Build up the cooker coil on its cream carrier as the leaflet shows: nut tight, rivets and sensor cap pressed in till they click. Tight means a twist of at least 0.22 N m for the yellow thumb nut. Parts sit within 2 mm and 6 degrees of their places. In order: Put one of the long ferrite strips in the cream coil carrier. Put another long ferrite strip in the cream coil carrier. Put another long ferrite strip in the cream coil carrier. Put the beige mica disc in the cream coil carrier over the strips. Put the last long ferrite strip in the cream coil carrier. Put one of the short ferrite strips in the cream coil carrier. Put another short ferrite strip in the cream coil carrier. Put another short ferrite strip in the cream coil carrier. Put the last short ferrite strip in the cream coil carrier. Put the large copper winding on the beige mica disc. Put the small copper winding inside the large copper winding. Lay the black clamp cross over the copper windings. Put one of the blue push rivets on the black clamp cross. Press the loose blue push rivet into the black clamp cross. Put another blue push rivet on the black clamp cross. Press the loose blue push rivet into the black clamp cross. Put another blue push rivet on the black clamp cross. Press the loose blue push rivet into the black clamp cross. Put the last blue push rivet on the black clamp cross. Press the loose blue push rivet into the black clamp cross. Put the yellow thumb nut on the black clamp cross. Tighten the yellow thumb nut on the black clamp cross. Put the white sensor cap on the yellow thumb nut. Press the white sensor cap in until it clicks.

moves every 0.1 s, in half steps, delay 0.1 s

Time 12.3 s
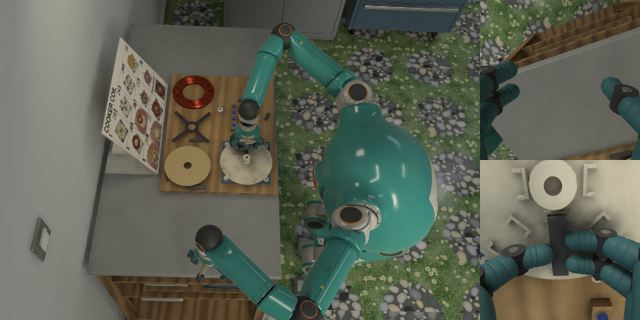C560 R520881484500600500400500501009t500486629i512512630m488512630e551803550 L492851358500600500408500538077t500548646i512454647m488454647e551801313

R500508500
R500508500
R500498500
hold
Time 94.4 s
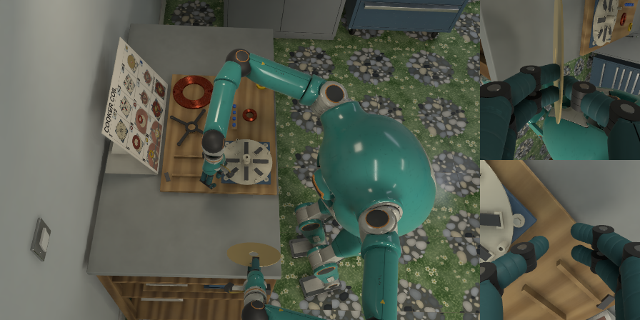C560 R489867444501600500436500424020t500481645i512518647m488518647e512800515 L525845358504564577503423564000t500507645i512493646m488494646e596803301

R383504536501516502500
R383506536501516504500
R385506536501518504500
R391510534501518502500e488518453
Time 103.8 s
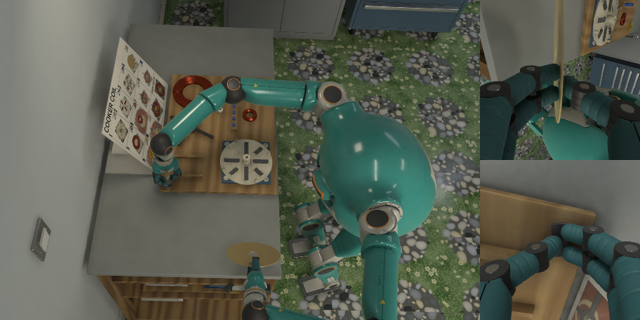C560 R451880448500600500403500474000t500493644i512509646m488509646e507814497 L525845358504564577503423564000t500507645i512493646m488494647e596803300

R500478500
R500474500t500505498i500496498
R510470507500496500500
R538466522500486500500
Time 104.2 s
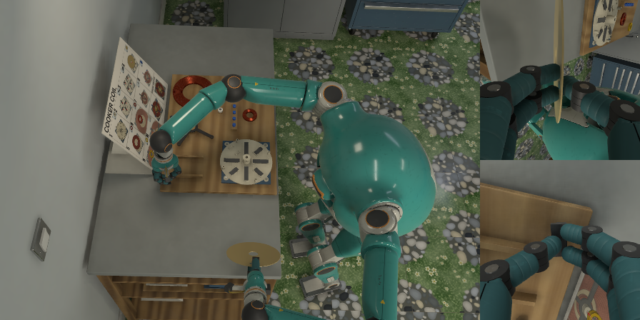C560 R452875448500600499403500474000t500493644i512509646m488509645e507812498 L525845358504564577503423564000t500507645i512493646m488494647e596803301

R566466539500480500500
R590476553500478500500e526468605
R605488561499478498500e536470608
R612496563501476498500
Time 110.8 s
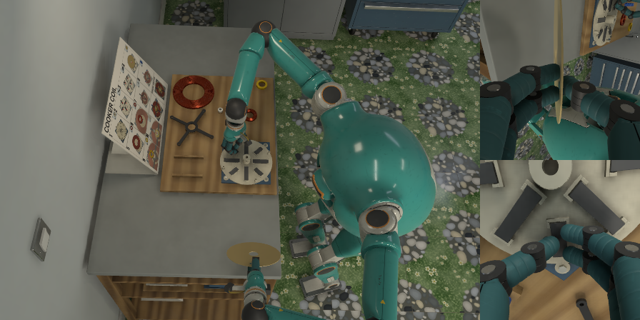C560 R509877481500600500426500433004t500489644i512510645m488511646e534802551 L525845358504564577503423564000t500507645i512493646m488494646e596803301

Rt500497501i500503501
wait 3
R498500501
hold
hold
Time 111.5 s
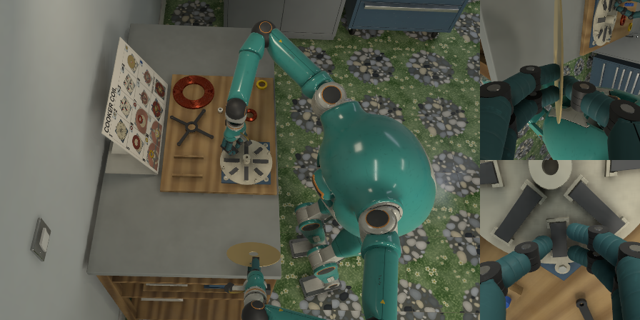C560 R509877482500600500426500433013t500484646i512514647m488514647e534802551 L525845358504564577503423564000t500507645i512493646m488494646e596803301

R500502500
hold
hold
Rt500502500i500499500m500499500
Rt500505500i500495500m500495500
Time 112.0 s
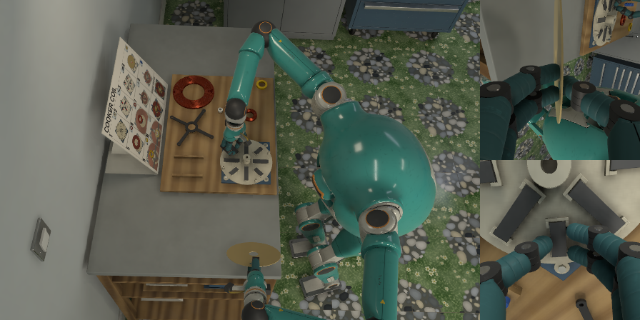C560 R509877482500600500426500433013t500484646i512514647m488514647e534802551 L525845358504564577503423564000t500507645i512493646m488494646e596803301

Rt500505500
Rt500505500i500495500m500495500
Rt500505500i500495500m500499500
R501500502t500505500i500495500
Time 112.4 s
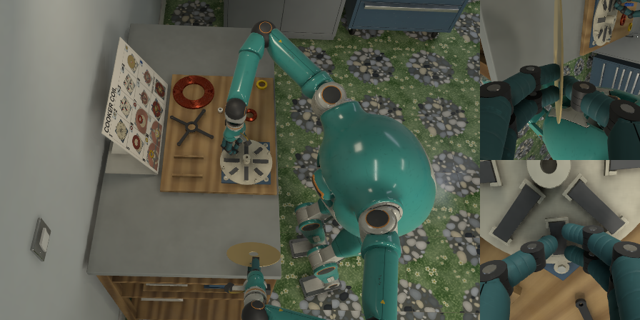C560 R509877482500600500426500433003t500490646i512509647m488511647e534802551 L525845358504564577503423564000t500507645i512493646m488494646e596803301

Rt500501499i500499499m500498499
Rt500502498i500498498m500495498
Rt500505497i500496498m500493498
Rm500494498
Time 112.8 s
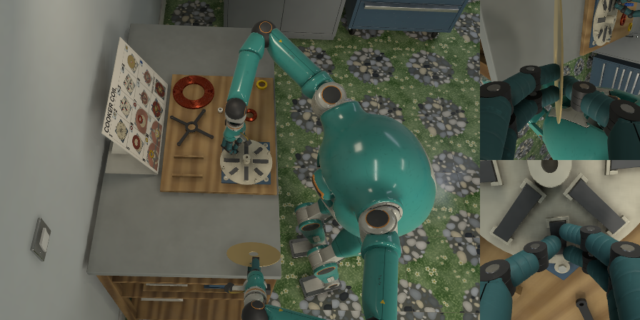C560 R509877482500600500426500433000t500493644i512508646m488509646e534802551 L525845358504564577503423564000t500507645i512493646m488494646e596803301

Rt500505498i500495498m500495498
hold
hold
hold
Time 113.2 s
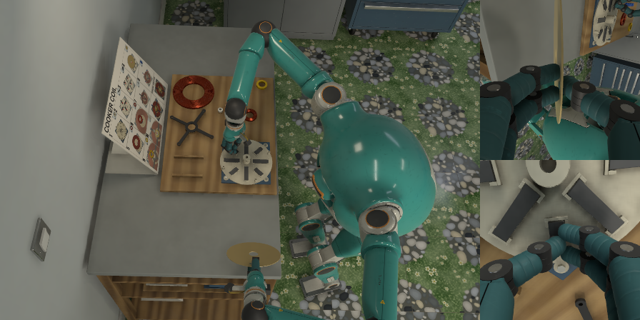C560 R509877482500600500426500433000t500497643i512507646m488507646e534802551 L525845358504564577503423564000t500507645i512493646m488494646e596803301

hold
hold
Rt500499500i500498499m500498499
Rt500497501i500500499m500499500
Ri500499500m500499500
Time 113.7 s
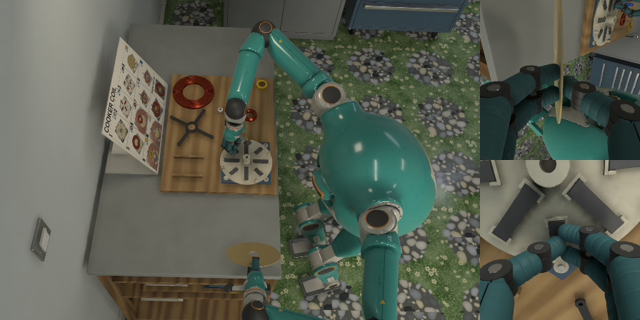C560 R509877482500600500426500433000t500496643i512507646m488508646e534802551 L525845358504564577503423564000t500507645i512493646m488494646e596803301

Rt500501500i500497499m500497499
Rt500504498i500495498m500495497
Rm500495497
R500500500500498500500m500495498
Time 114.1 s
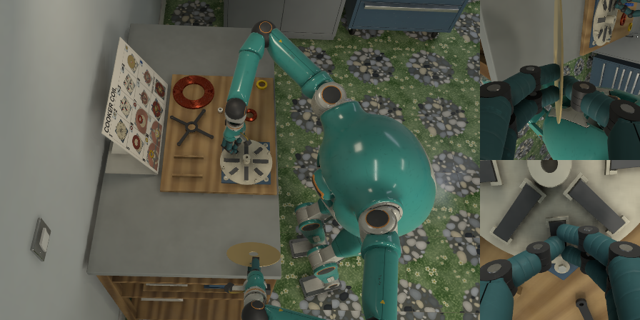C560 R509877482500600500426500433000t500496643i512505645m488508646e534802551 L525845358504564577503423564000t500507645i512493646m488494646e596803301

R502500499500496500500t500500501i500499500m500497499
R502502499t500497502i500501501m500499500
R502504499500498500500t500497501
R500504500t500499500
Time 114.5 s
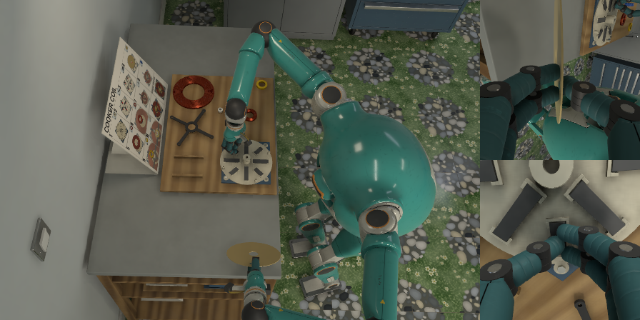C560 R509877482500600500427500431000t500495644i512505646m488508646e534802551 L525845358504564577503423564000t500507645i512493646m488494646e596803301

R500504500t500503499i500498499m500496499
R500500500t500505498i500496498m500495498
hold
Rm500495498
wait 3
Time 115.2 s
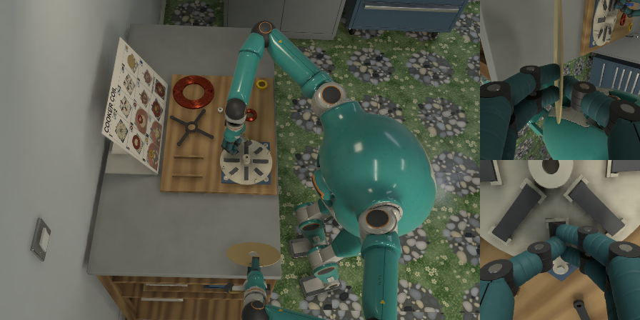C560 R509877481500600500428500431000t500497643i512505645m488507646e534802551 L525845358504564577503423564000t500507645i512493646m488494646e596803301

Rt500502499i500497499m500496498
Rt500497500i500501500m500500499
Rt500491502i500507501m500505500
Rt500488502i500509501m500507501
Rm500507501
Ri500506501m500504501
Ri500503501
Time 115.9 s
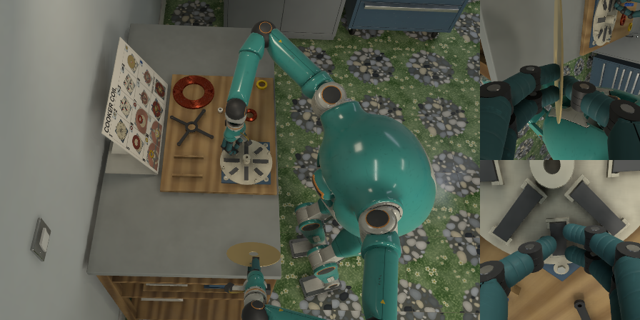C560 R509877482500600500428500431009t500486645i512512646m488513646e534802551 L525845358504564577503423564000t500507645i512493646m488494646e596803301

hold
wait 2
R500488500
R498476501500504500500 L499498504
R488470503500524500500 L497494526500504500500
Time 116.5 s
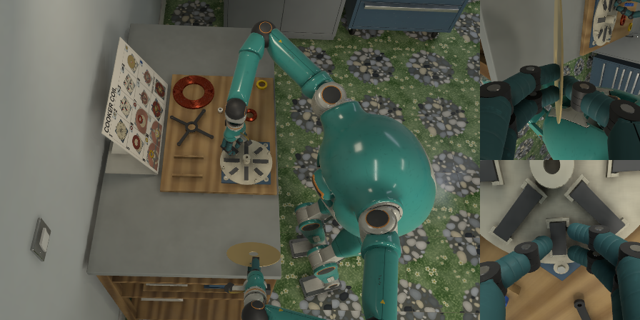C560 R509876482500600500428500431013t500484645i512515647m488514647e534802551 L525845358504564577503423564000t500507645i512493646m488494646e596803301

R475470507502548499500 L497490553500508500500
R460474514502560499500 L494492581500510500500
R449476517500564500500 L491496598500508500500
R441476519500566500500 L491496605500508500500
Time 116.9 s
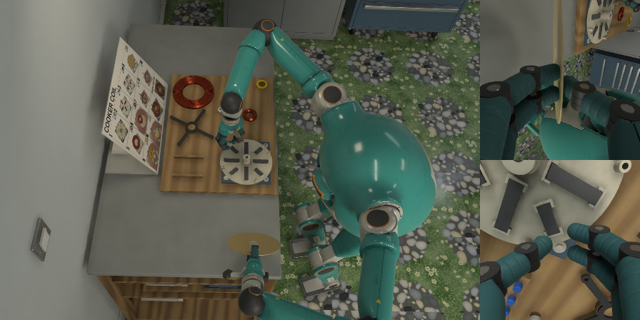C560 R504870483500600500410500456013t500484645i512515647m488514647e535800551 L524844369508564576506423564000t500507645i512493646m488494646e591804302

R437478520502566499500 L491496605500510500500e438500524
R437480519500564500500e490492488 L491500605500510500500e436498529
R435480521500566500500 L491500605501508502500e433502534
R435480521502566501500 L493500604502508501500e432504539
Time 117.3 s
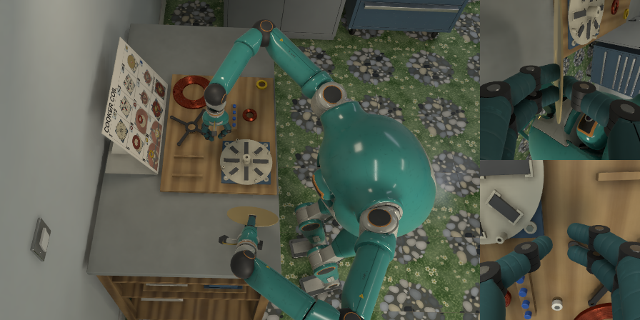C560 R491865488500600500400500505013t500484645i512515647m488514647e533800549 L522843393513565575511424564000t500507645i512493646m488494646e577805307

R437482520502564501500 L493500604502508499500
R439482520500564500500 L491500605500508500500
R443484519500566500500 L491498605500508500500
R453486516502566501500 L491498605500508500500e434498565
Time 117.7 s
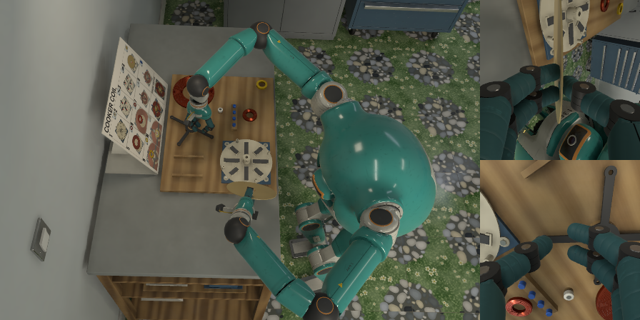C560 R477860492501600500415501553013t500484645i512515647m488514647e530799546 L521843416518564574515424563000t500507645i512493646m488494646e561806318

R460488512501564502500 L491500605501510502500e435494575
R469490509500564500500 L491500605502508501500e441496578
R477492507502560499500 L493500604502508499500
R487496504501538502500 L493506604500508500500
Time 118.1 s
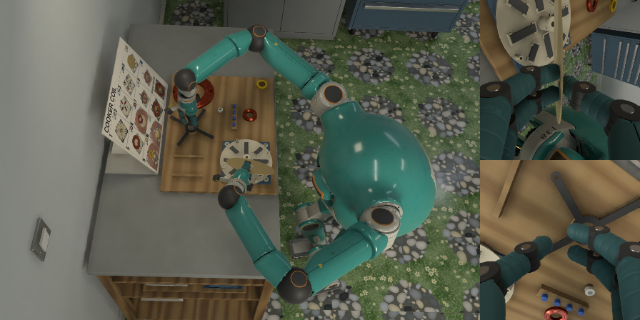C560 R468858495501600500452501588013t500484645i512515647m488514647e527799542 L519843440524564573520423561000t500507645i512493646m488494646e546805334

L491512598501508502500
L494522571501508502500
L497530540500508500500
L499522517
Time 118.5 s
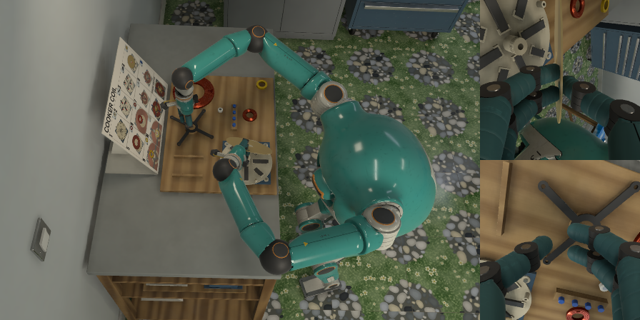C560 R466857496500600500467500594013t500484645i512515647m488514647e526799541 L518846460529565571524424560000t500507645i512493646m488494646e537807353

L499508504
hold
hold
L499510496
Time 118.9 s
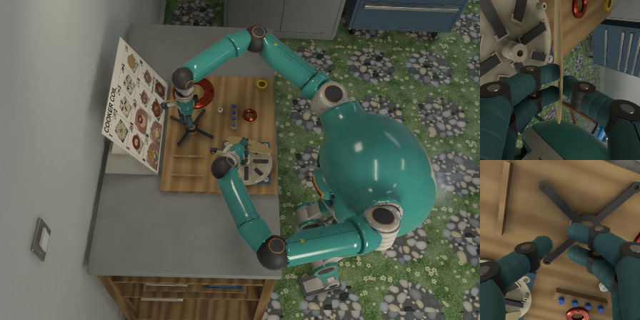C560 R466857496500600500467500594013t500484645i512515647m488514647e526799542 L518849462530565570525424559000t500507645i512493646m488494646e536809356

L498522494500498500500
L501524496
L501520496
L497518490
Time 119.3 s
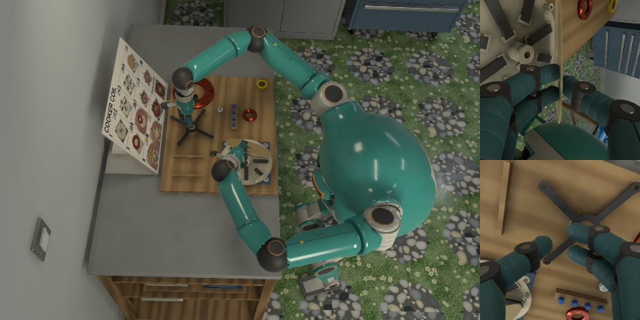C560 R466857496500600500467500594013t500484645i512515647m488514647e526799542 L517853461529565570525424560000t500507645i512493646m488494646e536812354

L494518487
L494518485
L494520485
L494522485e504506491
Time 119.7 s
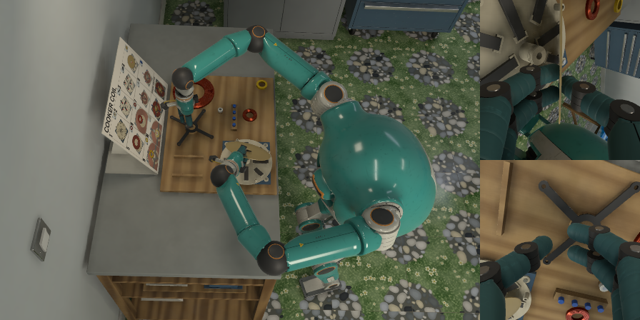C560 R466857496500600500467500594013t500484645i512515647m488514647e526799542 L516857459529565570525424560000t500507645i512493646m488494646e536814353

L494524485
L494522485
L494522487
L496514493
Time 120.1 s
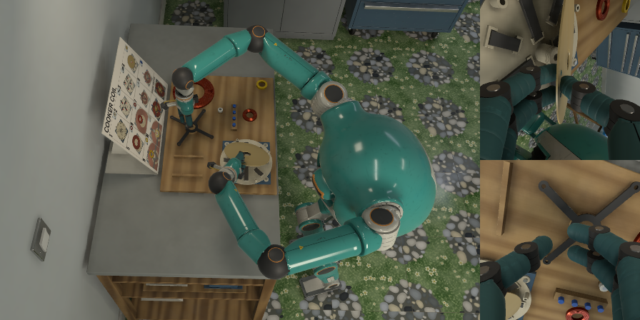C560 R466857496500600500467500594013t500484645i512515647m488514647e526799542 L515862455529564571525424560000t500507645i512493646m488494646e537817351

hold
hold
L502504501
L504508501
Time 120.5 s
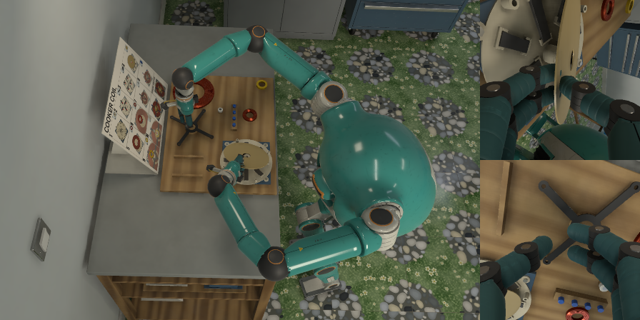C560 R466857496500600500467500594013t500484645i512515647m488514647e526799542 L515864455529565571525424560000t500507644i512493646m488494646e537818351

L502512499
L499514498
L499516498m500510496
L499518496
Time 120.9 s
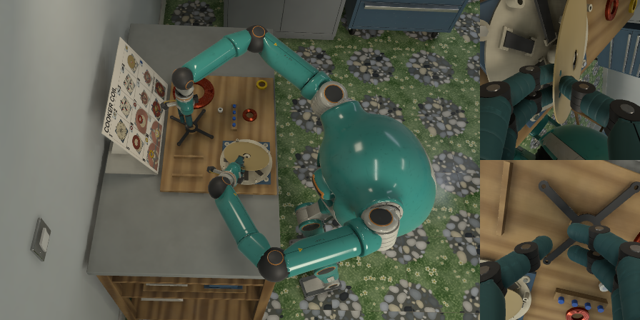C560 R466857496500600500467500594013t500484645i512515647m488514647e526799542 L515867455529565570525424560000t500507644i512493646m488494647e537819350

L498516494
L496514495
L497512497
L499512498
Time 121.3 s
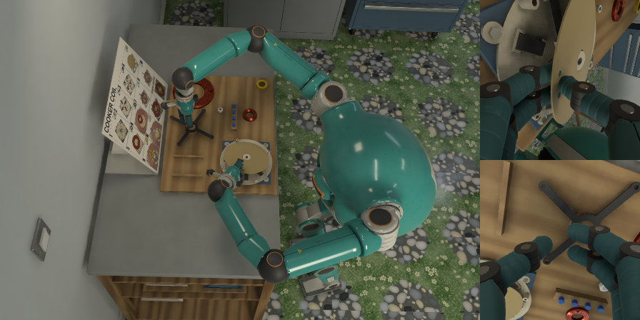C560 R466857496500600500467500594013t500484645i512515647m488514647e526799542 L514870454529564571525424560000t500507644i512493647m488493647e537821350

Lt500488494m500512495
hold
hold
L499500498
L499502498
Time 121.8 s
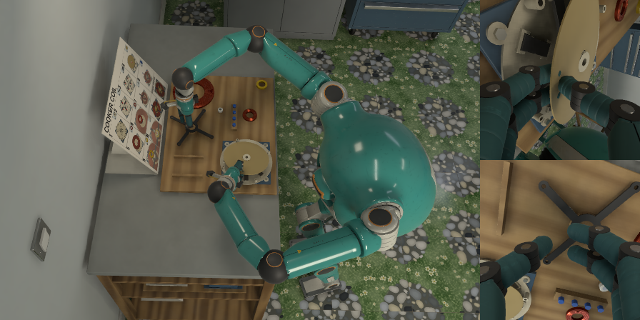C560 R466857496500600500467500594013t500484645i512515647m488514647e526799542 L514871453529565570525424560000t500507644i512492647m488493647e537822350

L499506498
L499512496
L499514496
L499514498
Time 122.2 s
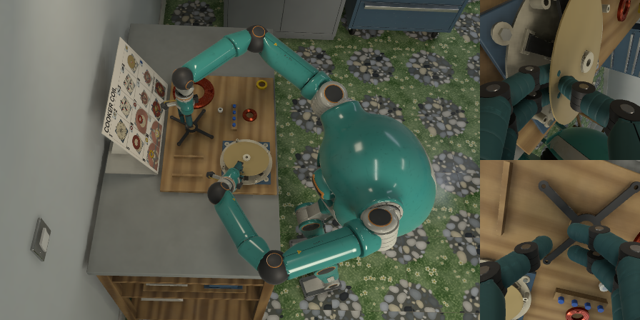C560 R466857496500600500467500594013t500484645i512515647m488514647e526799542 L514873453530564570525424560000t500507644i512492647m488493647e537823350

L499514498
L499514498
L499510498
Lt500489495i500510496m500513494
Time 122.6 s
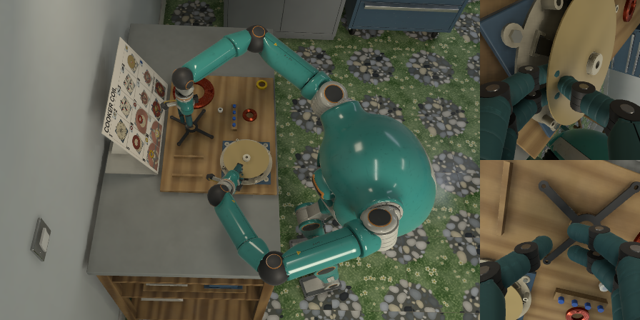C560 R466857496500600500467500594013t500484645i512515647m488514647e526799542 L514876453530564571525424560000t500507644i512492647m488493647e537825350

hold
hold
L498498501
L498496501
L500498500
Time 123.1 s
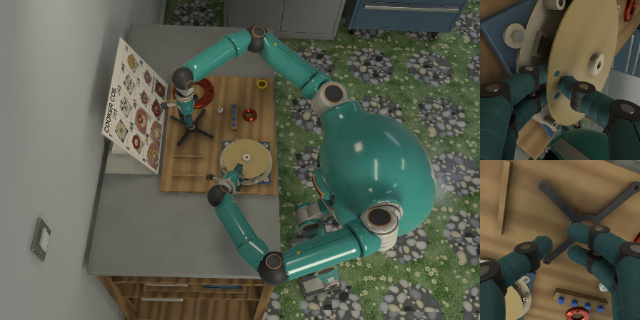C560 R466857496500600500467500594013t500484645i512515647m488514647e526799542 L514876453529564571525424560000t500507644i512492647m488493647e537825350

L500502500
hold
L500502500
hold
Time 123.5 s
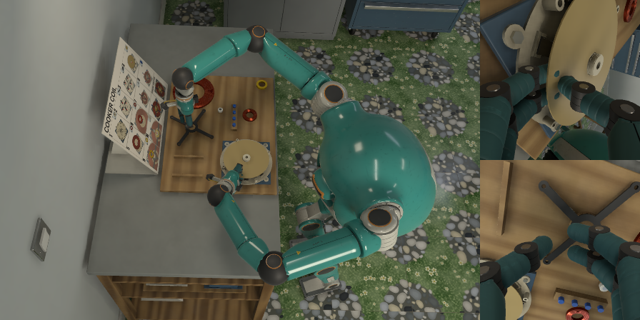C560 R466857496500600500467500594013t500484645i512515647m488514647e526799542 L514876453529564571525424560000t500507644i512492647m488493647e537825350

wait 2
L501500502
Lt500490496i500511495m500514493
hold
L501500502
hold
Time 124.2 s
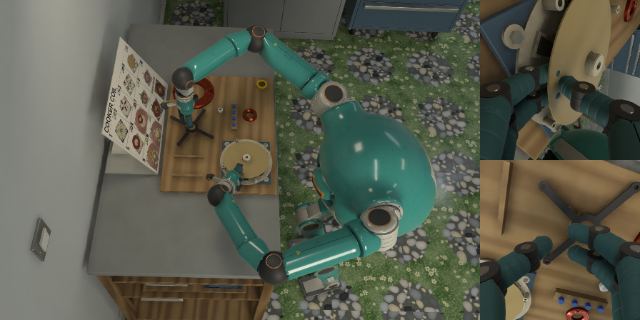C560 R466857496500600500467500594013t500484645i512515647m488514647e526799542 L514876453529565571525424560000t500507645i512492647m488493647e537825350

hold
hold
L499496502493500504500t500495498i500505498m500507497
L495494506481500508500t500501500i500501500m500501500
L497496505474500510500t500502500i500498500m500499500
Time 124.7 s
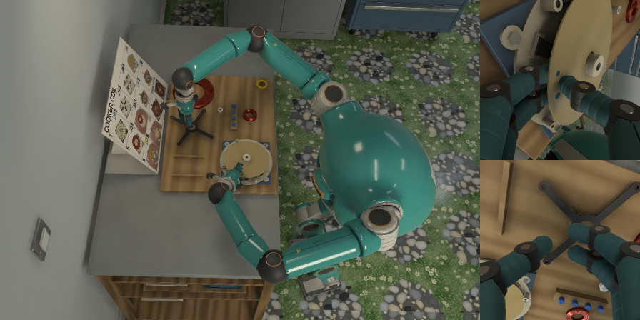C560 R466857496500600500467500594013t500484645i512515647m488514647e526799542 L514876453528568568526426562000t500507645i512492647m488492648e537824351

L501498502472500512500t500503500i500497500m500498500
L500500500470500513500t500504500i500496499m500497499e492436536
L500502500470500511500t500509501i500493499m500492499
L499502498476500509500t500517501i500487499m500486498
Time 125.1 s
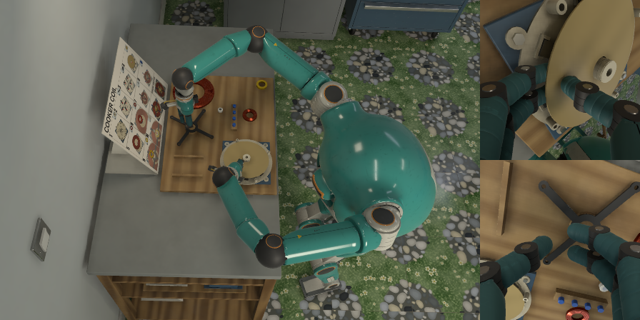C560 R466857496500600500467500594013t500484645i512515647m488514647e526799542 L514876454521583552532444576005t500510644i512488647m488489648e535811358

L499500498481500508500t500518501i500487499m500485498
L499500496485500506500t500509500i500493499m500492499
L496500495491500505500t500501500i500499500m500499500
L498502492494500502500t500497500
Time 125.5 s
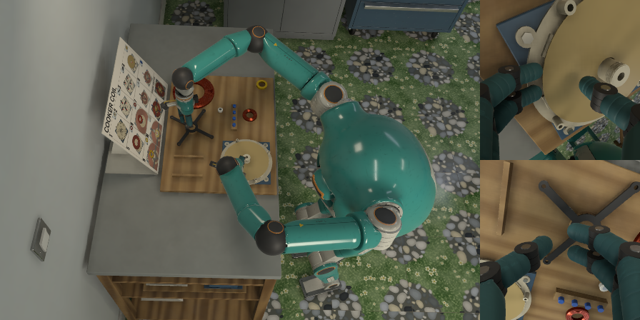C560 R466857496500600500467500594013t500484645i512515647m488514647e526799542 L513876453517590540535456583034t500527645i512476646m488475646e534804364

L497500488498500501500t500497500
L492492479i500501500
L487482468m500501500
L481464458
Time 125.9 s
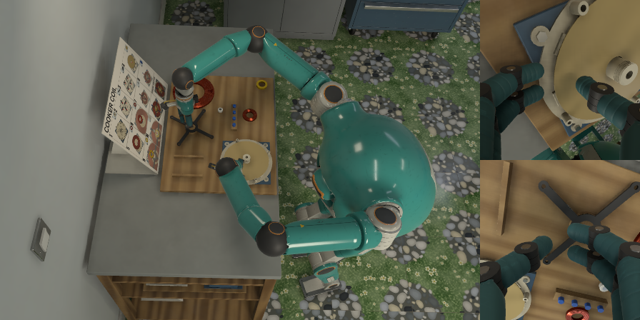C560 R466857496500600500467500594013t500484645i512515647m488514647e526799542 L511874448516591539535458584029t500523645i512477647m488478646e535802361

L479448448
L479438450
L484440459
L491462476e511476488
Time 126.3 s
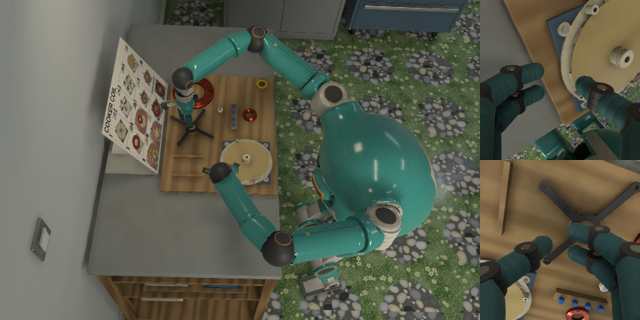C560 R466857496500600500467500594013t500484645i512515647m488514647e526799542 L507863438516591539535458584028t500523645i512478647m488478646e538799354

Re499494496 L496488493e501488498
hold
hold
hold
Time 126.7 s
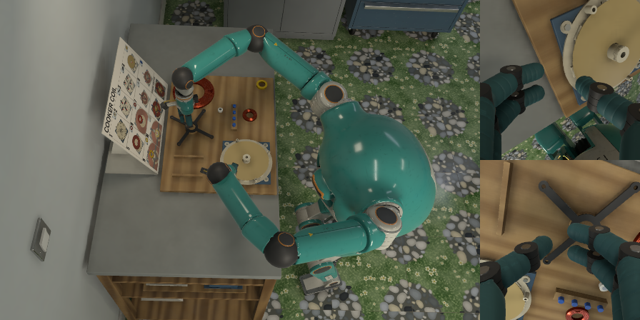C560 R466857496500600500467500594013t500484645i512515647m488514647e526798541 L507860436516591539535458584028t500523645i512478647m488478646e539796353

hold
B500499499
B500494494
B499488488
B498482482
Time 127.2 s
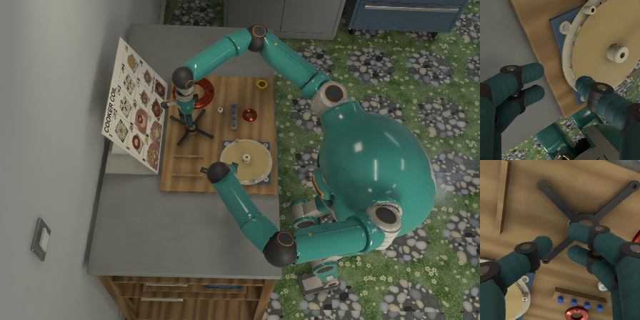C560 R467857499500600500468500595013t500484645i512515647m488514647e528799546 L506860439517591539536457583028t500523645i512478647m488478646e537796357

B497477477
B497473472
B497470468
B497467466
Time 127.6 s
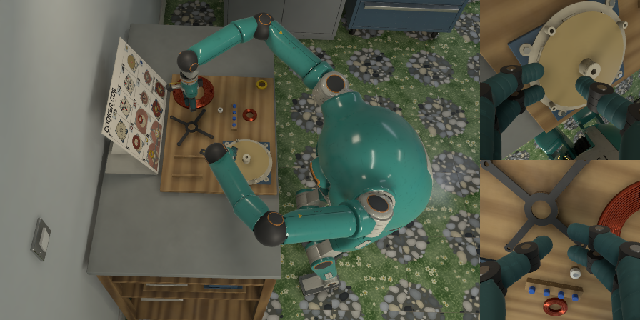C560 R470857518500600500474500597013t500484645i512515647m488514647e533799559 L506860456519591538541458581028t500523645i512478647m488478646e532796370

B496466465
B496466465
B497467466
B497469469
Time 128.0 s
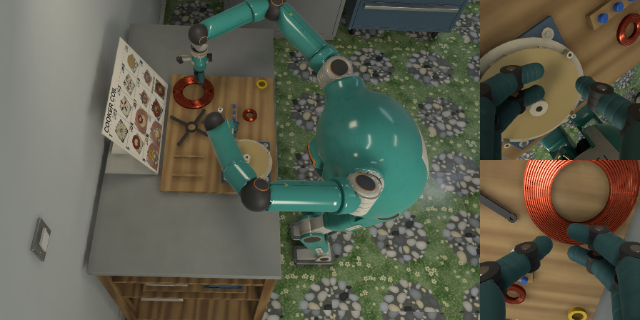C560 R478857549500600500485500599013t500484645i512515647m488514647e545799583 L507860483523591535550458576028t500523645i512478647m488478646e523796395

B497473472
B497477476
B498482481
B499488487
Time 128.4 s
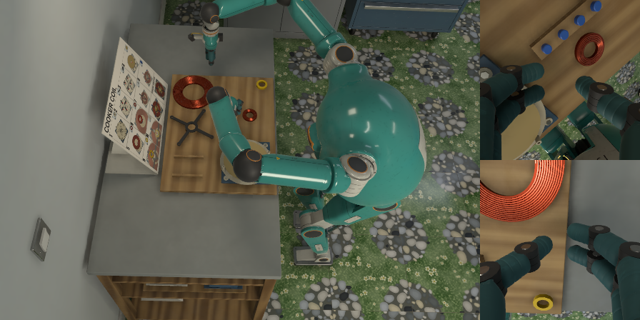C560 R487857574500600500493500600013t500484645i512515647m488514647e557799601 L510860506526591533556458571028t500523645i512478647m488478646e519796416

B500494493
hold
hold
hold
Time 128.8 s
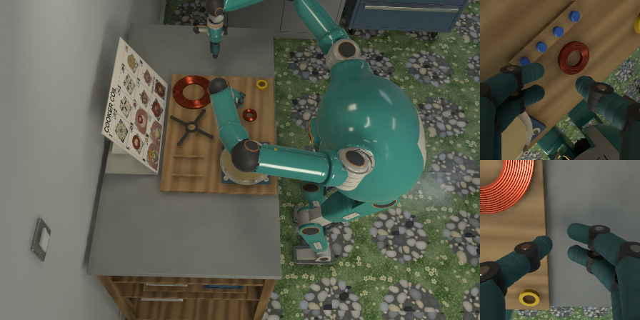C560 R490857581500600500496500600013t500484645i512515647m488514647e561799606 L511860512527591532558458570028t500523645i512478647m488478646e518796422

hold
hold
R485512498481504499500 L476506509503486497500t500495500i500505500m500505500
R469526494464506498500 L449512519508472493500
